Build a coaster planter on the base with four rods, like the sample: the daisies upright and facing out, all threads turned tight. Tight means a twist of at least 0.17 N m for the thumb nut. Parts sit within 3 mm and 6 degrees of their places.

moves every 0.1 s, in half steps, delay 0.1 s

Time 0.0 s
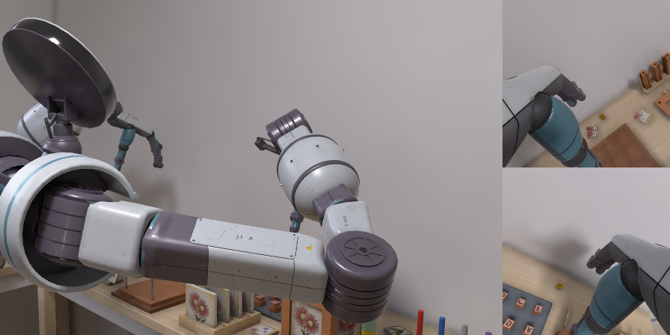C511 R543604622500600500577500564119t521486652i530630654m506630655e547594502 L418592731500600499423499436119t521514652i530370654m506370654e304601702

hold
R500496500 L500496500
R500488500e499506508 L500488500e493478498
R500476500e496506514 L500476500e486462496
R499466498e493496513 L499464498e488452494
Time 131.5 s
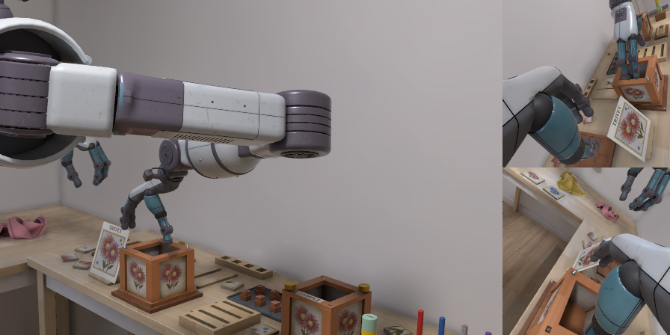C511 R437621650500600503429498570119t522472644i530643646m506644646e525537547 L386598704517599499402517507036t522470653i534414655m509414654e253548657

Rt503513507i503488507m503488507
Rt501510505m502490506
Rt498506502
hold
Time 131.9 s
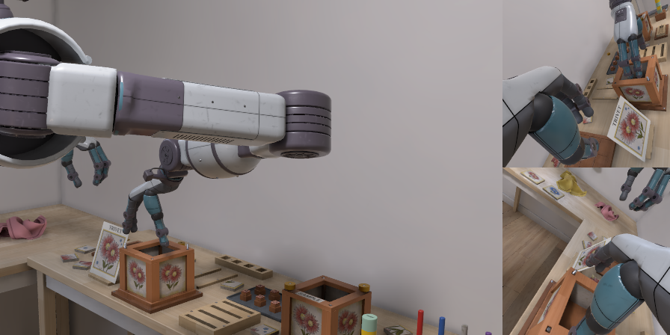C511 R437621650500600503429498570119t523485651i534631653m509632654e525537547 L386598704517599499402517507036t522470653i534414655m509414654e253548657

hold
hold
hold
hold
R519500498500502500500t500509502i500494501m500497500
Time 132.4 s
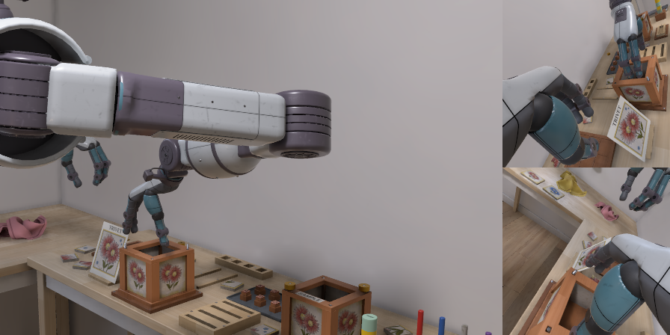C511 R437621650500600503429498570119t521486652i534630653m509631655e525537547 L386598704517599499402517507036t522470653i534414655m509414654e253548657

R539500497t500512502i500490501m500493500
R553498496500502500500t500514501i500488501m500490500e511490471
R558498495500504500500t500513500i500489500m500489500e512490470
R559500497500504500500t500511500i500490500m500489500e511494469
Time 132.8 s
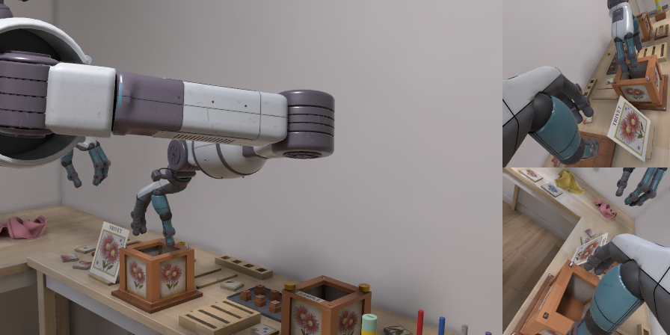C511 R442621650500600503429498571108t521495653i534622655m509626655e527537543 L386598704517599499402517507036t522470653i534414655m509414654e253548656

R559502497498504501500t500510500i500489500m500489500e509500470
R560498499500504500500t500510500i500489500m500489500e508498468
R559500497500504500500t500511500i500489500m500489500e508500471
R558500495t500511500i500489500m501489500
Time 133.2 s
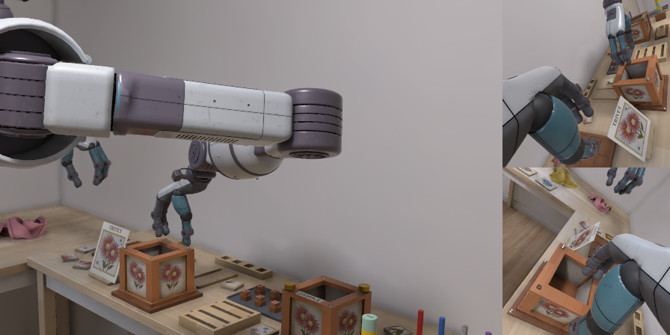C511 R457621649500600503432498573077t522511653i534607655m509610655e529536536 L386598704517599499402517507036t522470653i534414655m509414654e253548656

R556500497500504500500t500510500i500489500m501489500
R559500497t500508500i500489500m500489500
R557500498500504500500t500508500i500489500m500489500
R559500497t500508500i500495500m500489500
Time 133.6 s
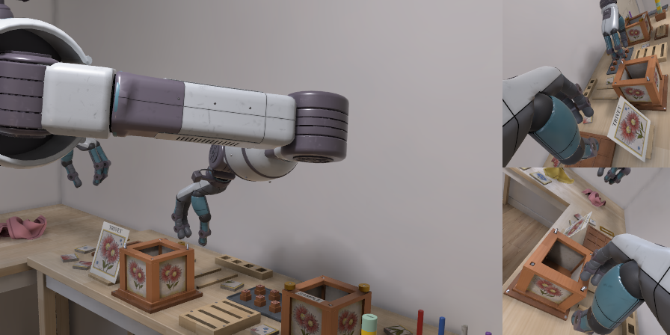C511 R469621649500600503433498575052t521523653i534593655m509597655e531537530 L386598704517599499402517507036t522470653i534414655m509414654e253548656

R558500495500504500500t500502500i500495500m500495500e504498479
R558500495500504500500t500503500m500495500
R559498497499504498500m500498500
R557500498t501511498i499495499m500494498
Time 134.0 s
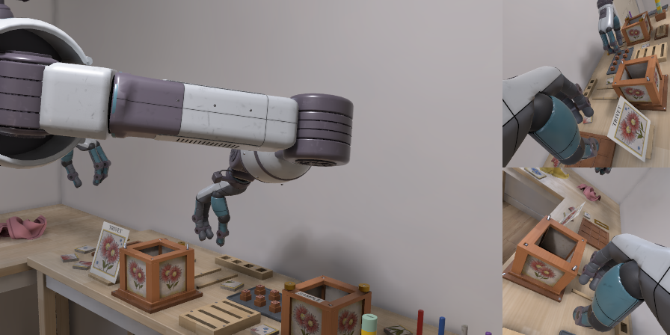C511 R482621648500600503435497576038t521528653i534586655m509587655e532537525 L386598704517599499402517507036t522470653i534414655m509414654e253548656

R557498498500504500500t500502500i500499500m500499500
R559500497i500501500
R558500495500504500500e502500486
R558502495500504500500i500501500e501498489
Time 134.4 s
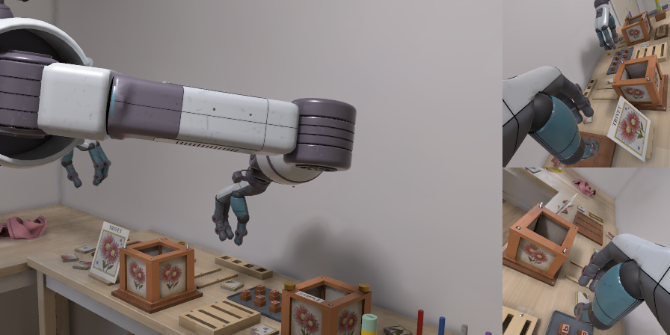C511 R494621647499600503437498578030t522533653i533583654m509584654e532539521 L386598704517599499402517507036t522470653i534414655m509414654e253548656

R559500497500504500500
R558502495
R559502497500504500500
R562502497
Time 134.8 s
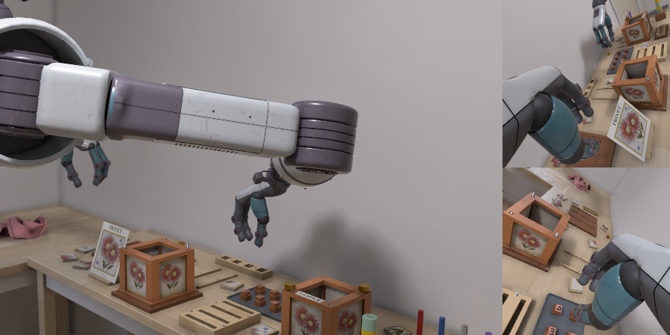C511 R506621646499600502439498579033t521531653i533585655m509585655e532540518 L386598704517599499402517507036t522470653i534414655m509414654e253548656

R563508496499504498500
R569514497499504498500e498506501
R570520496500504500500e498508504
R573528496500506500500
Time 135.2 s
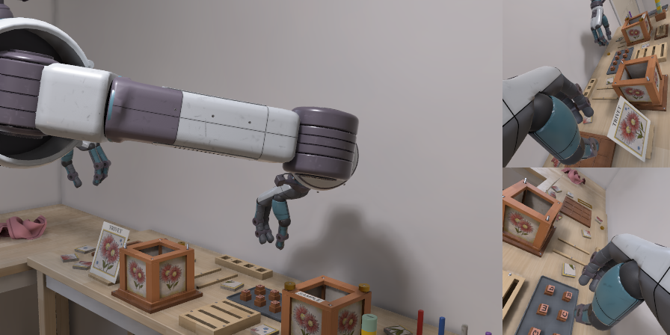C511 R520623646499600502442498581033t521531653i533585655m509585655e532542517 L386598704517599499402517507036t522470653i534414655m509414654e253548656

R576540496500506500500
R578550495500504500500
R578556495499504498500
R576560496499506498500
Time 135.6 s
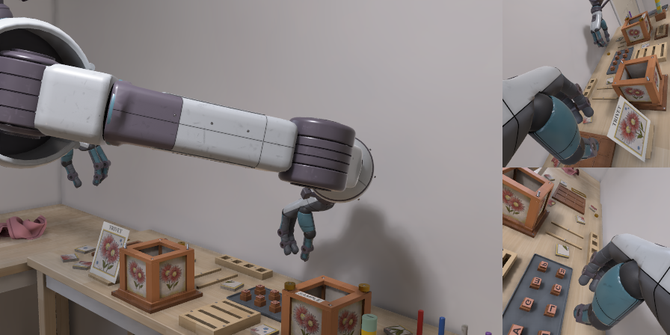C511 R536630645498600502444497583033t521531653i533585655m509585655e530548519 L386598704517599499402517507036t522470653i534414655m509414654e253548657

R577562498e488532533
R576564496502504499500e484534538
R573560496502506499500
R562548497
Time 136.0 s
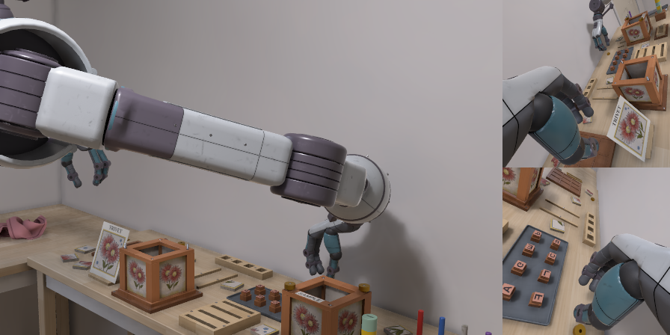C511 R553644644498600502447497585033t521531653i533585655m509585655e527556526 L386598704517599499402517507036t522470653i534414655m509414654e253548656

R543538497499502498500
R523520500
hold
hold
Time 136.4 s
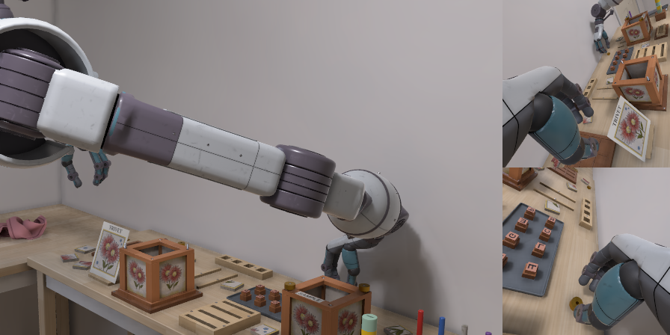C511 R563652643498600502449497586033t521531653i533585654m509585655e524561534 L386598704517599499402517507036t522470653i534414655m509414654e253548657

hold
R502516499
R502530499
R499536498
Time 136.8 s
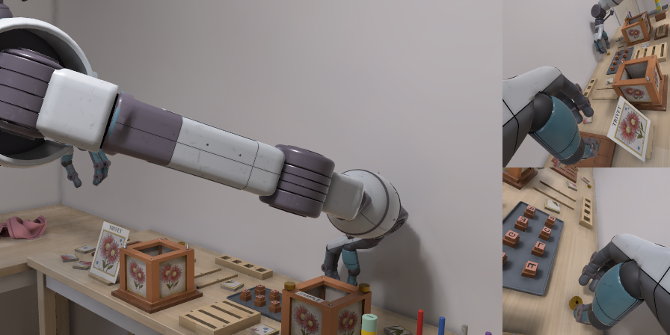C511 R563652643499600502449497586033t521531653i533585655m509585655e523561534 L386598704517599499402517507036t522470653i534414655m509414654e253548657

R501528502
R500524500
R499522498
R500512500
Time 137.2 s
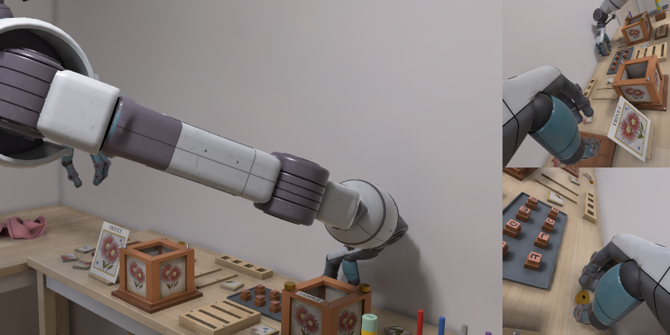C511 R563659643498600502449497586033t521531653i533585655m509585655e521566537 L386598704517599499402517507036t522470653i534414655m509414654e253548657

hold
R500504500500502500500
hold
hold
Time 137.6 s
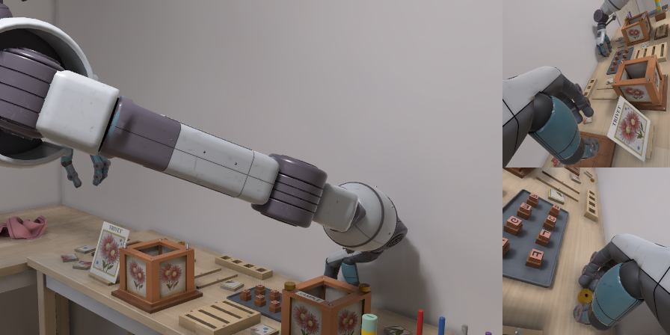C511 R563661643499600502449498586033t522531653i533585655m509585655e521566537 L386598704517599499402517507036t522470653i534414655m509414654e253548657

Rt500502500i500499500m500498500
R500502500t500506500i500495500m500495500
Rt500509500i500492500m500491500
Rt500512500i500489500m500489500
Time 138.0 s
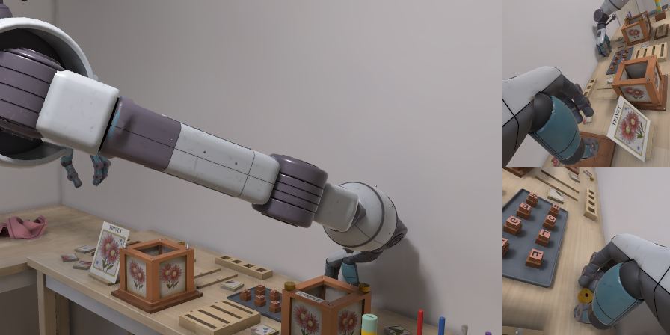C511 R563661643499600502450498586028t522533654i533582655m509582655e521566537 L386598704517599499402517507036t522470653i534414655m509414654e253548657

Rt500506500i500495500m500495500
Rt500501500i500495500m500499500
Rt501514496i499495498m499494497
R498500501t502525491i498490496m499489494
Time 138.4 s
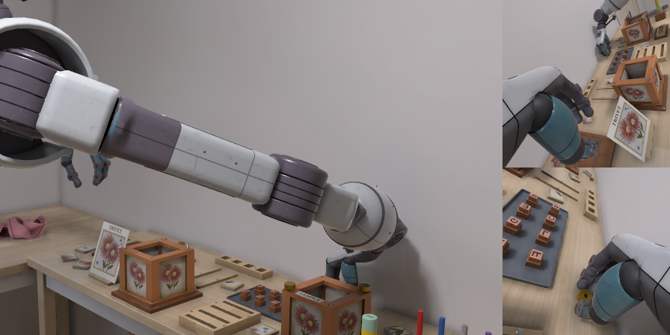C511 R563660643499600502450498586018t522537654i534575655m509576655e521566537 L386598704517599499402517507036t522470653i534414655m509414654e253548657

R498482501t503530489i498488495m499487494e509484493
R496462501500498500500t502527490e516472485
R480444503502488499500t501527489i498487495m499487494e516468482
R448448505500474500500t501528489i497486495m499486494e513474487
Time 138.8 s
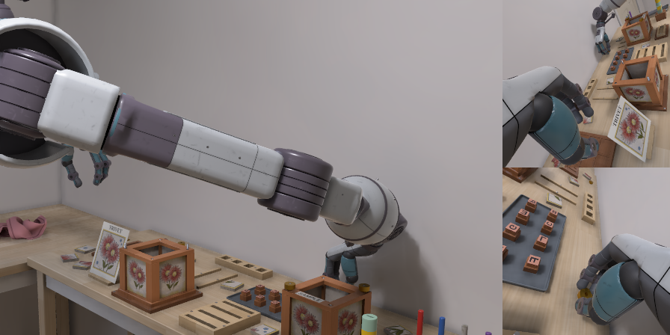C511 R562655643499600502448498586012t523542653i534575654m509574654e523563535 L386598704517599499402517507036t522470653i534414655m509414654e253548656

R417452512500460500500e509478498
R399458514498448501500e504482512
R388458517500442503500e500482523
R384460518498442501500t500526490e498482532
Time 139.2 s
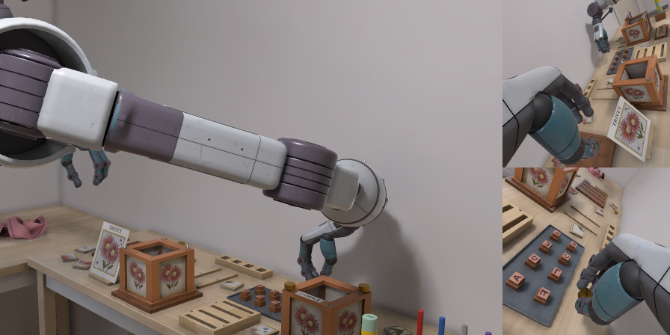C511 R544645645499600502424498565012t523542652i534575654m508574654e525558534 L386598704517599499402517507036t522470653i534414655m509414654e253548657

R384458518498442501500m500487494e494482538
R384456518498442501500e490482546
R383462516497442502500e488484553
R387458518498442501500t499525490i498487495e486482557
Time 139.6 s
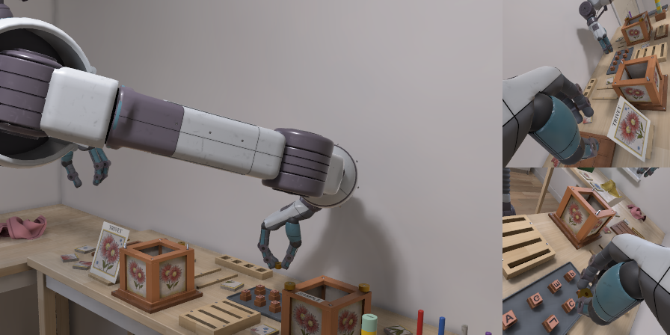C511 R520637649499600501404499528012t523542652i534575654m508574654e524554540 L386598704517599499402517507036t522470653i534414655m509414654e253548657

R384460518498440501500e481482560
R384458518498440501500e476482567
R384458518497442502500e473480572
R383460516497442502500e469482573
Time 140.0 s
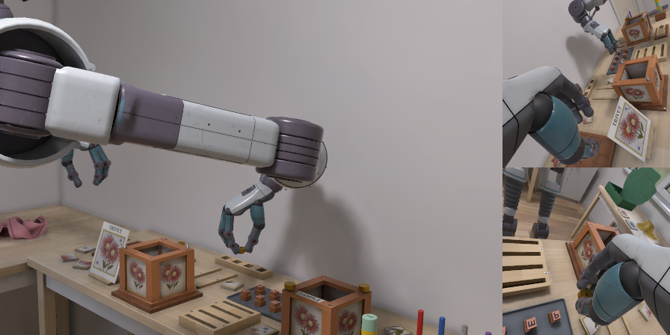C511 R496628652498600501401499486012t523542652i534574654m508574654e521550552 L386598704517599499402517507036t522470653i534414655m509414654e253548657

R386460516498442501500e466482573
R393462516499446498500e463480573
R404472514497452500500e462484568
R420484512498460501500e465492558
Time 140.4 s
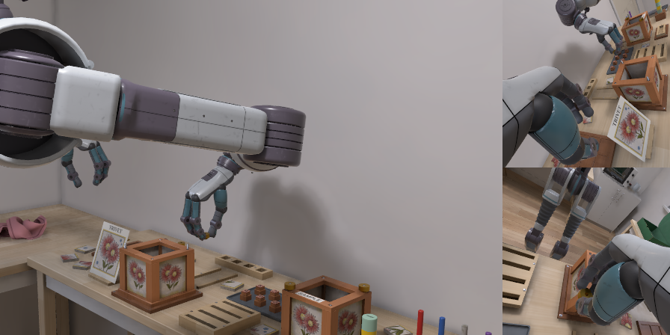C511 R472620655499600499415499448012t523542652i534574654m508574654e514545566 L386598704517599499402517507036t522470653i534414655m509414654e253548657

R452508507498476501500
R481528502500490500500
R497528500
hold
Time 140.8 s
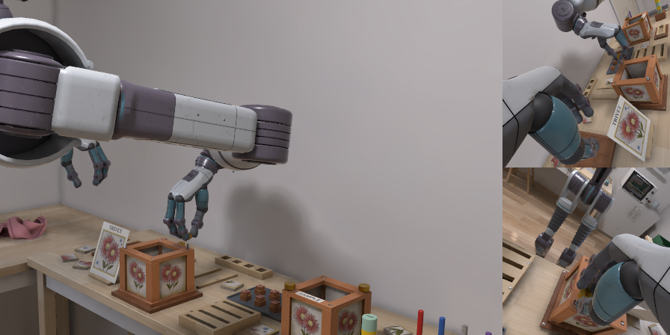C511 R463622656499600499424498435012t523542652i534574654m508574654e509546575 L386598704517599498402517507036t522470653i534414655m509414654e253548657

Rt498525490i497487495
hold
R499500498
hold
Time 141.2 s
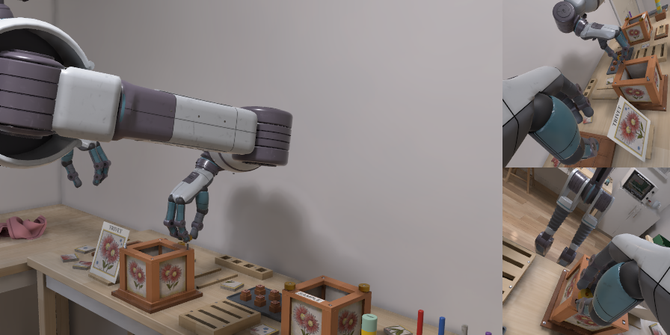C511 R463623656499600499424498435012t521542652i534574654m508574654e509547575 L386598704517599499402517507036t522470653i534414655m509414654e253548656

R501502502498500501500
R502508503498500504500
R501512502497500505500
R500512500
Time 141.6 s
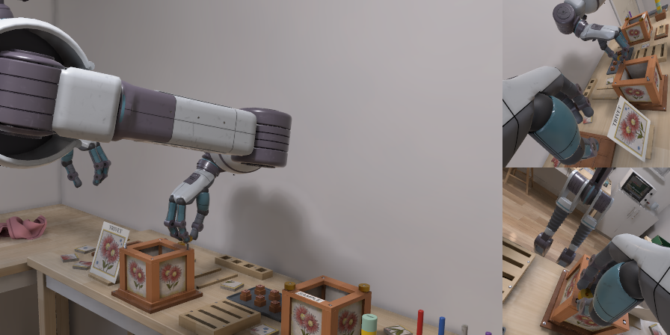C511 R464624657497600498424496435012t520542652i533574654m508574654e508548575 L386598704517599499402517507036t522470653i534414655m509414654e253548656

R498510501t501526490i498486495
R500508500
R500506500
hold
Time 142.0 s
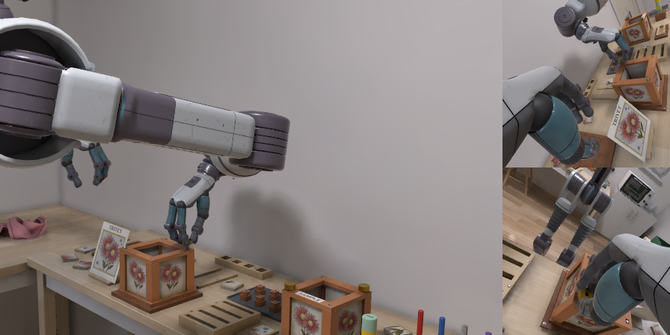C511 R464626657496600497424495435011t520542652i534574654m508574654e507549576 L386598704517599499402517507036t522470653i534414655m509414654e253548657

hold
hold
R502506499501500502500t502525491i497487495
R502512499502508503500
R502510499501546502500e527510456
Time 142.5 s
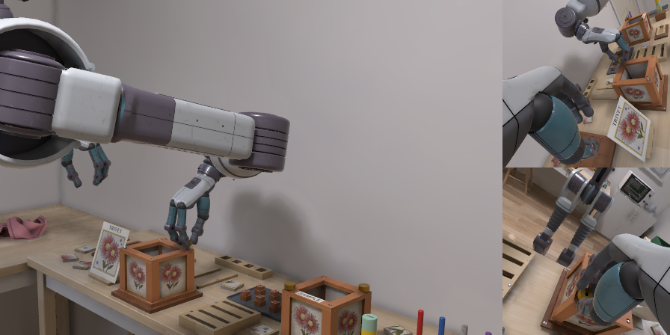C511 R464627657495600498424495436011t520542652i534574654m508574654e507550575 L386598704517599499402517507036t522470653i534414655m509414654e253548656

R500504497500586500500e551510416
R502502496501608502500
R502502496501612502500e561512381
R500502497501606502500
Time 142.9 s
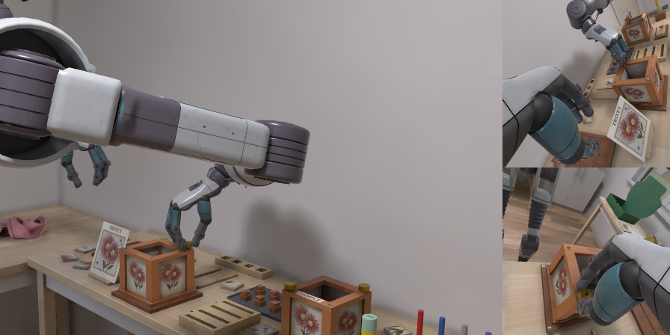C511 R464627656496600500400496492011t520542652i534573654m508574654e516553561 L386598704517599498402517507036t522470653i534414655m509414654e253548656

R500502497503596500500e543484403
R500502497504584502500e536460426
R500502497504568502500
R502502499501558502500e519454470
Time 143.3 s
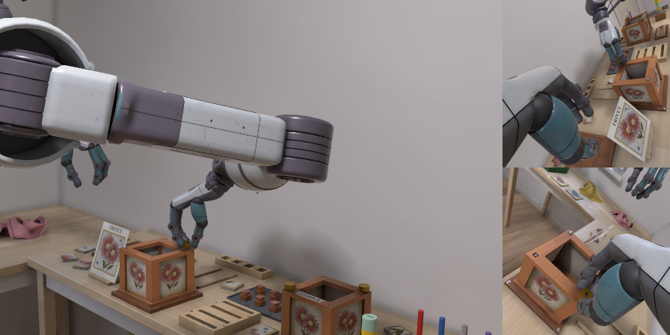C511 R464627656498600503417496555011t520542652i534574654m508574654e525548542 L386598704517599499402517507036t522470653i534414655m509414654e253548656

R500504500501554502500
R499502498501552502500e510488477
R499502498501552502500e503538465
R499504498500554500500e495578458
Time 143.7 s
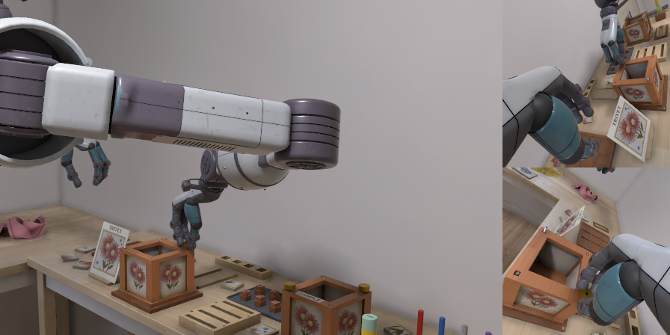C511 R463627656498600504440496580011t520542652i534573654m508574654e528541537 L386598704517599499402517507036t522470653i534414655m509414654e253548657

R499502498502554499500e488582466
R499504498502560499500
R497504500502568499500
R498504501500576497500
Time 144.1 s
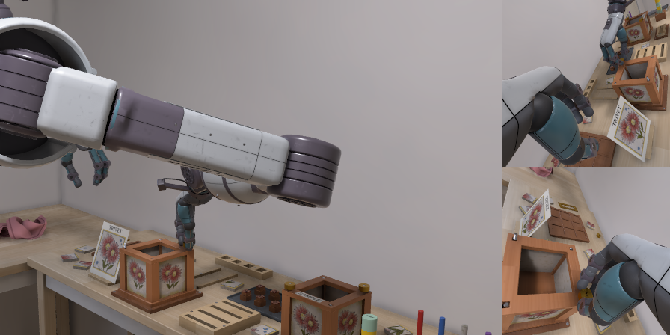C511 R463627656500600504483496598011t520542652i534573654m508574654e526556530 L386598704517599499402517507036t522470653i534414655m509414654e253548656

R498504501500588497500e464576528
R498502501500602497500t504525491
R498502504500608497500e439576578
R498504504499610498500e436558596
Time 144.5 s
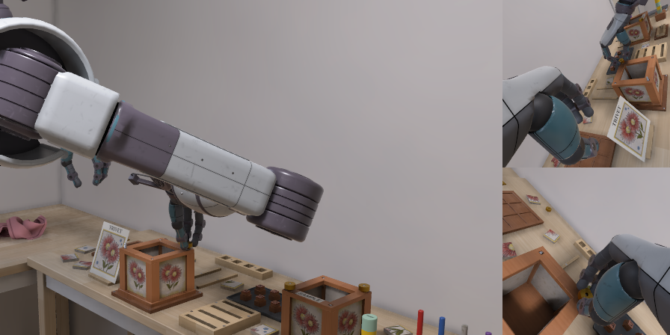C511 R463628656503600503548496587011t521542652i534574654m508574654e519572535 L386598704517599499402517507036t522470653i534414655m509414654e253548657

R500502503499586498500e447530585
R498502501499542496500
R500502500499512496500
hold
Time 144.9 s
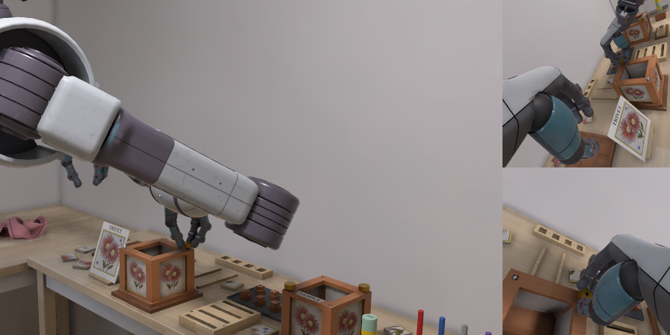C511 R463628656504600502584495555011t521542652i534573654m508574654e509580549 L386598704517599498402517507036t522470653i534414655m509414654e253548657

hold
Rt501513496i498493498m500494498
R501502502497498500500t499500500i500499500m500499500
R501502502498496501500t500499500i500501500m500501500
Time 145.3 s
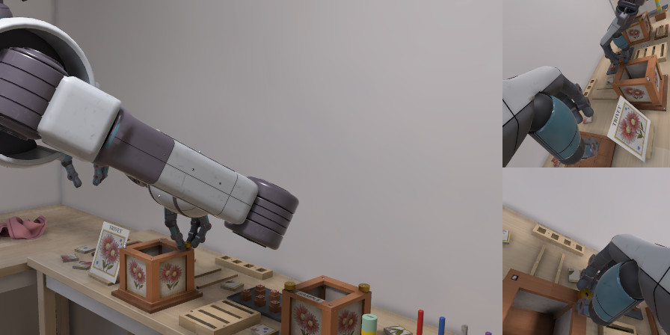C511 R463628656505600501584495554012t521542653i534574654m508574654e509580550 L386598704517599499402517507036t522470653i534414655m509414654e253548657

R503502500500494500500
R502502499500486500500t500500499i500501500m500501500
R500500500500474500500i500501500m500501500
R502500499500442503500t500496500i500505500m500505500e543462451
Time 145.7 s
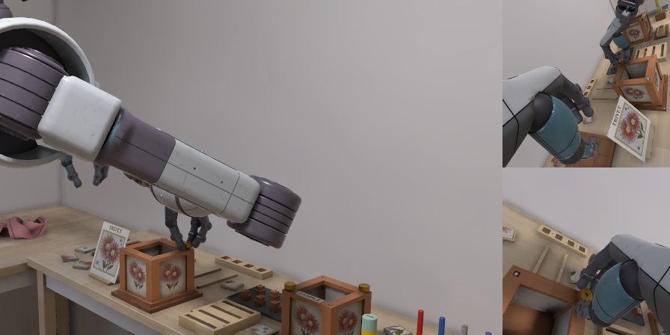C511 R463628656505600501579496561016t521539653i534575654m508575654e510579549 L386598704517599499402517507036t522470653i534414655m509414654e253548657

R502498499500412503500t500495500i499507500m501507500
R505496496499398506500t500495501i499505501m501507500e559430420
R502496496499398506500t500498501m501503501
R503496498499410506500
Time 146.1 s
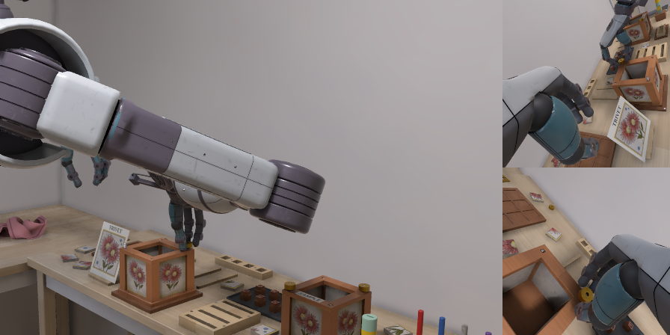C511 R463628656503600501528498596028t521534653i534582654m509583654e520569537 L386598704517599499402517507036t522470653i534414655m509414654e253548656

R503500500499420506500m500499500e530430479
R502498503501426504500
R502496503501434504500
R503498500500440503500e511432524
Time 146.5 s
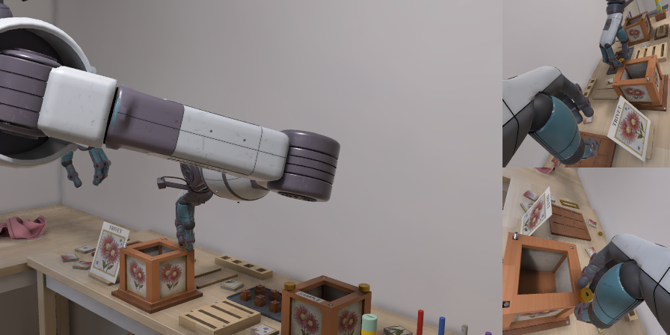C511 R463628656501600502471499596027t521534654i533581655m509582654e526554532 L386598704517599499402517507036t522470653i534414655m509414654e253548656

R503498500500442503500
R502496503500442503500
R501500502498442501500
R501498502498440501500e483544524
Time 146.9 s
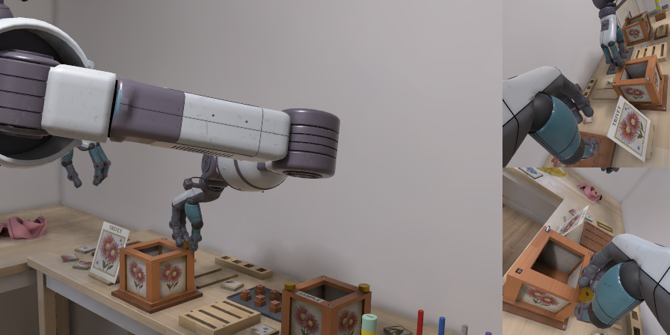C511 R464627656499600502434498575027t521534654i533581655m509582654e527545537 L386598704517599499402517507036t522470653i534414655m509414654e253548657

R500498503500438503500
R498500501498428501500
R500498503500416500500
R498500504497406500500
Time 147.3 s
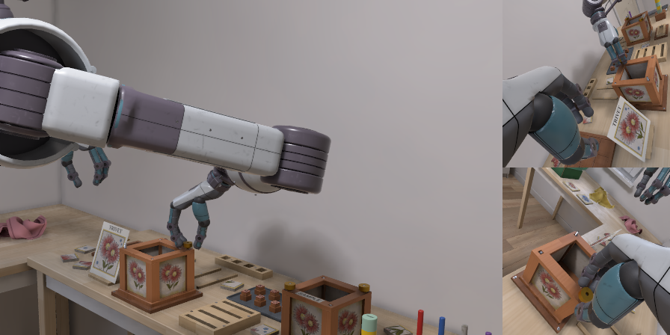C511 R464627656498600501406498534027t521534654i533581655m509582654e523553544 L386598704517599499402517507036t522470653i534414655m509414654e253548657

R498502504497400500500e450500605
R499498506499394498500
R498498504499394498500e441480610
R497500502496420498500
